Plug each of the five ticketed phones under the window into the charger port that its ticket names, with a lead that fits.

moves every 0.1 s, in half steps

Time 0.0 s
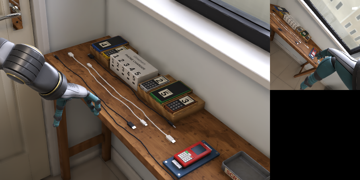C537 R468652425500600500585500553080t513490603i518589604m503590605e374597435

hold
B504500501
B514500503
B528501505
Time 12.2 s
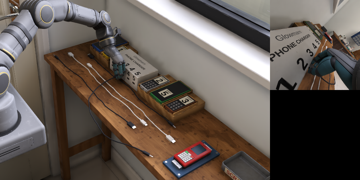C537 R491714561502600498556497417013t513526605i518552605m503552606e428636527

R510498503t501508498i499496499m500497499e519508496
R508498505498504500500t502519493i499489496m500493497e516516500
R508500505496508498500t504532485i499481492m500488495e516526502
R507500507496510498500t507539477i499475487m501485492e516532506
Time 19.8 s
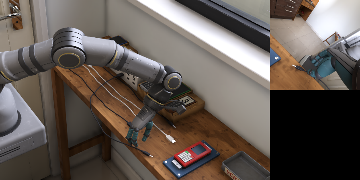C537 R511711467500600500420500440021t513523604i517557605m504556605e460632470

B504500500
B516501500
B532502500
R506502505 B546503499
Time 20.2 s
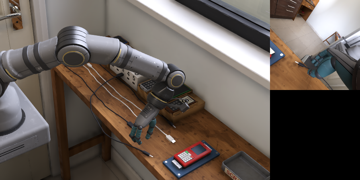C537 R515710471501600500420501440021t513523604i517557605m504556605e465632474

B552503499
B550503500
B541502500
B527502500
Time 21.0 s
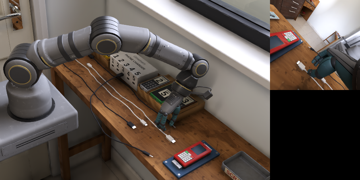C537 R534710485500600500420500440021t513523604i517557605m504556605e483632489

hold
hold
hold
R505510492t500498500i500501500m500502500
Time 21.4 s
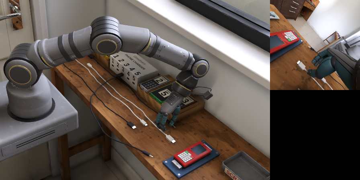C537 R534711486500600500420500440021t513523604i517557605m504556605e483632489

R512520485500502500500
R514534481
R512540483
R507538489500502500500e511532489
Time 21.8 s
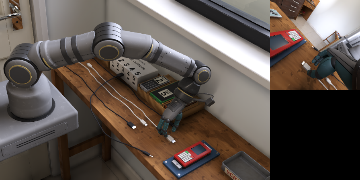C537 R536716483500600500419500441024t512521604i517558605m504558605e485636488

R505530494e509526487
R502522496
R500516498
hold
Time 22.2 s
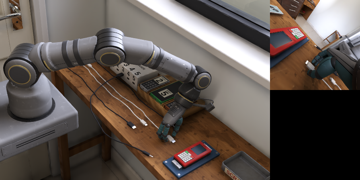C537 R536720482500600500419500441024t512521604i517558605m504558605e486640487

hold
Ri500501500
Rt500503500i500498500m500497500
Rt500505500i500496500m500495500
hold
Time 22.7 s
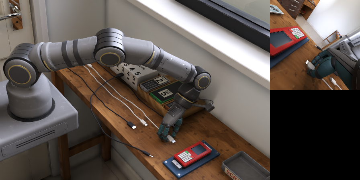C537 R536720482500600500419500441019t512523604i517555605m504555605e486640487

Rt500505500i500496500m500495500
Rt500504500i500496500
Rt501510498i500494499m500497499
R500502500t504530486i499482492m500490495
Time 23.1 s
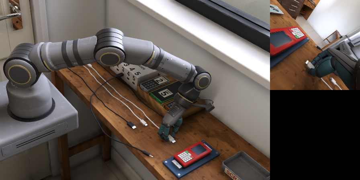C537 R536720482500600500419500441012t513526604i517551605m504551605e486640487

Rt507543472i499472484m501484492
hold
Rt506539474i500472484m500484492
Rt505537477i499474486m497484492
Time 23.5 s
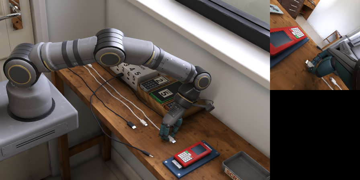C537 R536720482500600500419500441009t514529604i518550605m508551605e486640487

Rt504533481i498478489m496487494
Rt503528486i498482492m497489495
Rt502521491i499486495m500492497
Rt502516494i500489496m500494497
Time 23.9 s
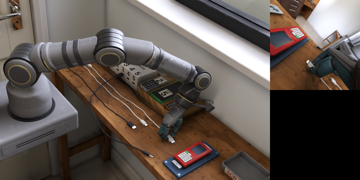C537 R536720482500600500419500441010t513528604i515551605m503551605e486640487

Rt501512496i503491497m500496498
Rt500510497i500493498
Rt500512496i500492497m500495498
Rt501518493i500488495m500493497
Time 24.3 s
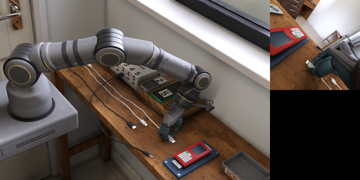C537 R536720482500600500419500441011t513527604i517551605m503551605e486640487

R500496500t503526489i499483493m501490496
R500484500t504530485i499481491m501489495
R500464500500498500500t504532483i499479490m501488494
R500440500500492500500t504531484m500489495
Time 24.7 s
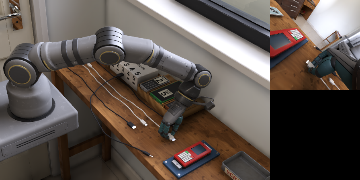C537 R536717482500600500419500441009t513528604i517551605m504550605e486639487

R498422504500480500500
R493410509500468502500t503529486i499481491
R484408523500460502500t502525489i499484493m500491496
R470416539500454502500t502521491i497487495m500492497
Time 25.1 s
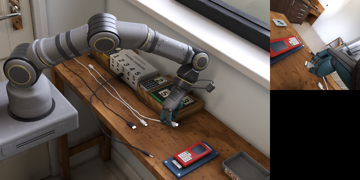C537 R535703484500600500431500428008t511529604i521549605m503550605e481629487

R456432556498452502500t503518494i495490497
R447452569498450502500t503513496i498491497m500494498
R440468576498450502500t503511497i498492497m501495498
R438480580500450502500t502508498i498494498m501496499
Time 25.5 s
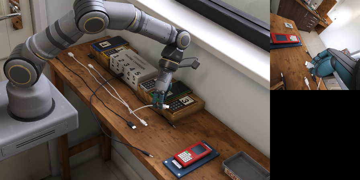C537 R526695495499600499454499411010t511528604i518551605m503550605e473616490

R438486580500450502500t502506499i499496499m501497499
R438490582500450502500
R436494582500452502500t501505498i500497499m500498499
R436498582500452502500t500505498
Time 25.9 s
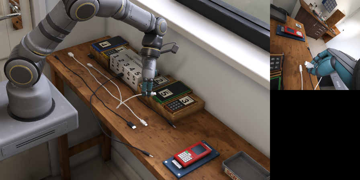C537 R516693509499600499480498402011t512527604i518551605m503550605e465609494

R436504582500452500500t500504499i499497499
R438508582500450500500t500506499
R438512582500450500500t501511497i499494498m500497499
R438514582498450502500t502516495i499490497m500495498
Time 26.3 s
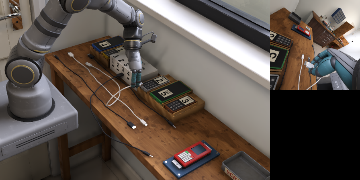C537 R506695522500600498508498400010t512528604i518551605m503550605e460605498

R438518582498450502500t501512496i500492498m500496499
R440522580498452502500t500508498i500494499m500497499
R440526578500452500500t501506498i500495498
R440530578500452500500t501505499i499496499
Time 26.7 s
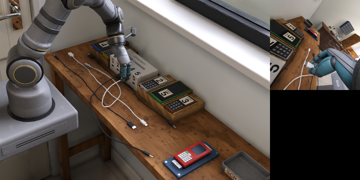C537 R495698535500600496535497406010t512527604i518551606m503550605e458605503

R444540575500452500500
R453554570500452502500t501505499m501498499
R470564557500460502500
R490568543500470500500t501504499i500497499
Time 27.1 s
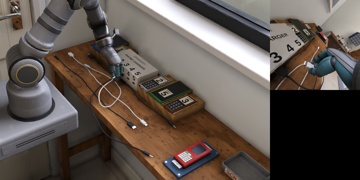C537 R488707546501600496558496418011t512527605i517551606m503549605e460608510

R509558529500482500500
R518540522m500499500
R519522514t500504499i500498499
hold
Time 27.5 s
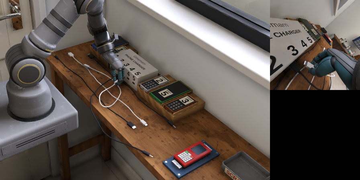C537 R491714550501600496562496422011t512527605i518551606m503550606e464614514

Rt500503499
hold
hold
R500498500500504500500t500505499i500497499m500498499
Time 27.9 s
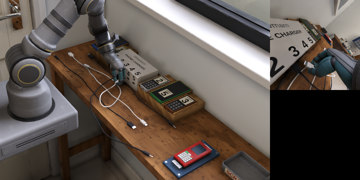C537 R491714550501600496562496422011t512526605i518551605m503550606e464614515

R500498500500510498500t501506499i500496499
R500498500498520498500t501507498
R500498500496528498500m500498499
R500500500494534497500
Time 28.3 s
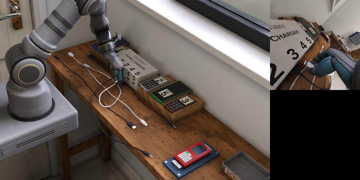C537 R491714550502600495555495416010t513527604i518551606m503549605e465615516

R502498500494536497500t500505499
R502500500496530498500
R502498500498522498500
R500498500498512500500
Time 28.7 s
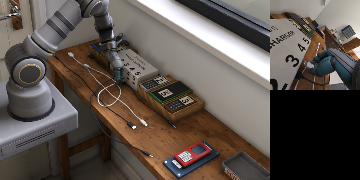C537 R491714550502600492538492408011t512527605i518551605m503549605e466618518

hold
hold
R500500498t500505499i499497499
Rt500504499
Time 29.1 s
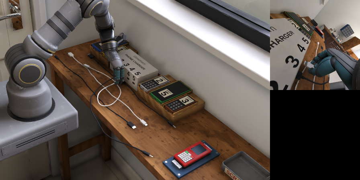C537 R491713550502600492537492407011t512527605i518551605m503549605e467619519

hold
Ri500498500
hold
R502500498m500499500
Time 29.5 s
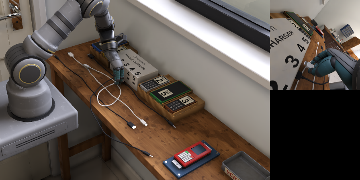C537 R491714550502600492537492407011t512527605i518552606m503549605e467619519

Rt500503499
hold
hold
R508498503498500498500
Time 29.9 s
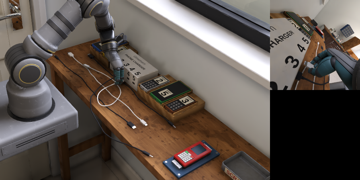C537 R491714550502600492537492407011t512526605i518552606m503550606e467619518

R513498507
R517498512496502498500
R519500512496502498500
R517500512496502498500
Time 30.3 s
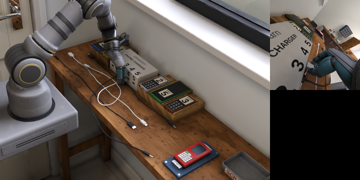C537 R493714552503599490536490407011t512526605i518551606m503549606e467621520

R515498510
R511498507
R510498505
R508500505
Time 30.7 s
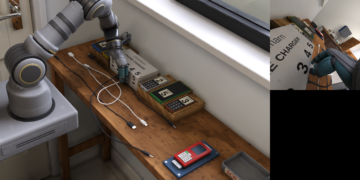C537 R495713553503599489536488407011t512526605i518551606m503549606e468622521

R508500505t501506499i500496499m501498499
R508500505t502516495i499490496m501494497
R508500505500502500500t503526489i499482492m501491495
R509500507498502500500t506536480i498475487m501486493
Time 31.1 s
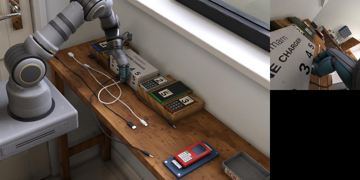C537 R496713554503599489536488407009t511528604i518550605m503549605e468623522

R509500507t507539476i498473486m501485493
R511500509498502500500t508541472i497471483m500484491
R511500509500502500500m499483491
R511498511t511538474m497482490
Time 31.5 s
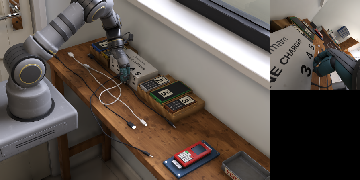C537 R497713554503599487534487407000t507537601i518548605m507549606e469624523

R513502513t512533477
R513502513502500500500
hold
R515502514
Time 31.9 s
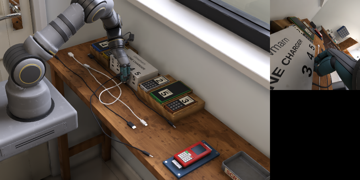C537 R497713554502599486533486407000t506537601i517548605m505549606e469625523

R517502516
hold
hold
R515502514
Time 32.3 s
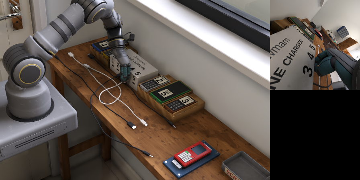C537 R497713554502599486533486407000t505537601i517548605m505549606e469626524

hold
hold
R511502509502500498500t512530480i499475486m500485492
R508500505500500500500t509514493i500487494m499494496
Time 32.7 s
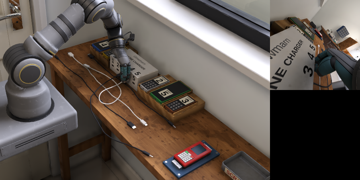C537 R498713555502599486533486407000t504538601i517548605m502547605e469626524

R502500498500500500500t508494502i500502499m500504499
R499500494t508485504i500508501m502509501
R499500492t508483504i499509501m501509501
R497502494t507483503i500507501
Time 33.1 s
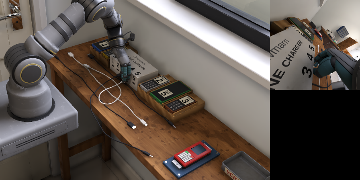C537 R497713554502599486533486407011t510530603i518554605m503554605e469625523

R494504495502496500500t506485502i500502500m500502500
R492500495506490501500t502495500
R493498493510480501500t498502500m500499500
R493496493514472503500t497505500
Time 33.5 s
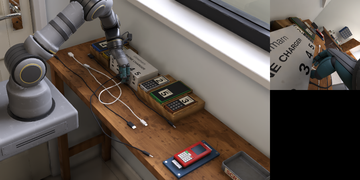C537 R496713554503599489539489409024t514519605i518556605m503556605e468623522

R493498491516466504500
R493498491516466506500
R493498493514470505500
R493498493510478505500
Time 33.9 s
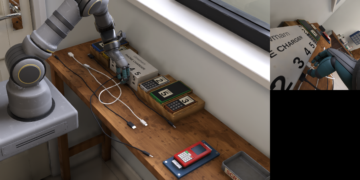C537 R495713553501600498555498417021t513522605i518556605m503556605e466616516

hold
hold
R500498498502498500500
hold
